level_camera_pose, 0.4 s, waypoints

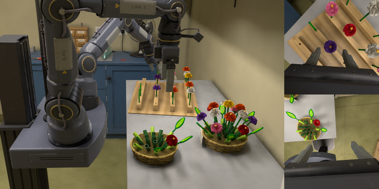R 85 308 870, 0 100 0, 5 0 -100, 110. L 104 561 1796, 31 91 26, 64 0 -77, 62. Base. Camera 1512, 1 38 93, 100 -2 0
R521577468500600500505500400110 L526640699531591526564500423062 B500500500

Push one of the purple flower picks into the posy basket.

L529654703531591526565500424062
